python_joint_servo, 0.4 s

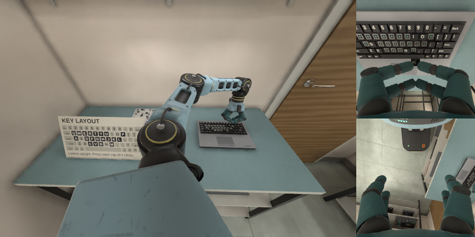R joints 144 19 -89 95 143 -101 -7, 285 -6 1236, 0 0 -100, 0 100 0, 112, tips 19 -66 131, 19 66 131, -19 66 131, -19 -66 131. L joints 90 67 -101 58 -69 87 -26, 483 494 889, -7 -27 -96, 96 -27 0, 5, tips 19 10 109, 19 -11 109, -19 -7 108, -19 7 108. Torso joints 670. Base. Head 77 42. Camera 71 83 1376, 16 72 -68, 98 -22 0
right.servo_j([2.508, 0.327, -1.554, 1.664, 2.499, -1.769, -0.127])
right.gripper.move(0.112)
right.move_thumb(0.019, -0.066, 0.131)
right.move_index(0.019, 0.066, 0.131)
right.move_middle(-0.019, 0.066, 0.131)
right.move_ring(-0.019, -0.066, 0.131)
left.servo_j([1.567, 1.164, -1.769, 1.018, -1.212, 1.511, -0.454])
left.gripper.move(0.005)
left.move_thumb(0.019, 0.010, 0.109)
left.move_index(0.019, -0.011, 0.109)
left.move_middle(-0.019, -0.007, 0.108)
left.move_ring(-0.019, 0.007, 0.108)
torso.move(0.670)
base.move(0.000, 0.000, 0.000)
head.move(1.350, 0.740)

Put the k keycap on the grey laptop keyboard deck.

left.servo_j([1.511, 1.133, -1.771, 0.972, -1.193, 1.465, -0.483])
left.gripper.move(0.000)
left.move_thumb(0.019, 0.008, 0.108)
left.move_index(0.019, -0.008, 0.107)
left.move_middle(-0.019, -0.006, 0.108)
left.move_ring(-0.019, 0.006, 0.108)
head.move(1.348, 0.740)
